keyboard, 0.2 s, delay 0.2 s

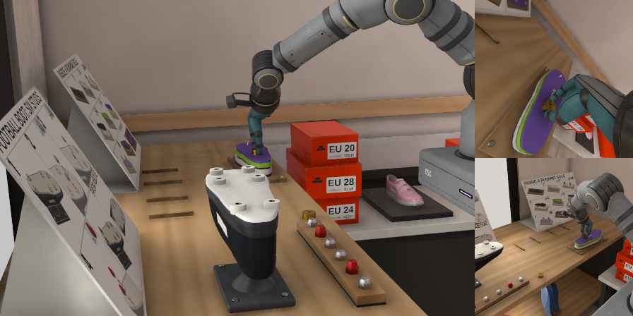R 33 336 1478, -1 100 0, -10 0 99, 10, tips 7 24 104, 13 54 105, 5 38 52. Base. Camera 396, -1 23 97, 100 3 0

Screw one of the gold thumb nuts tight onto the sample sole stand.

> e2 x10
